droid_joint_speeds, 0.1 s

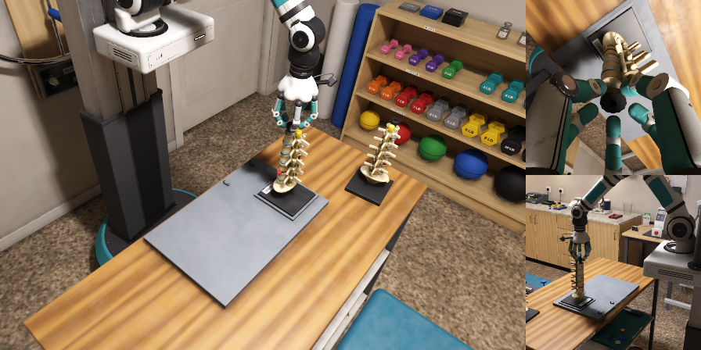R joints -3 30 106 0 44 96, 579 30 307, 0 0 -100, -4 -100 0, 36, tips 0 -26 147, 24 -8 146, 15 21 147, -15 21 146, -25 -8 146. Torso joints 874. Base. Camera 943 -790 921, -35 65 -68, 84 54 8

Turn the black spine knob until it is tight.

[0.00, 0.00, -0.01, -0.02, 0.02, -1.93, 0.78, 0.000, 0.000, 0.000, 0.000, 0.000, 0.000, 0.000, 0.000, 0.000, 0.000, 0.000, 0.000, 0.000, 0.000, 0.000, 0.000, 0.000, 0.000, 0.00]
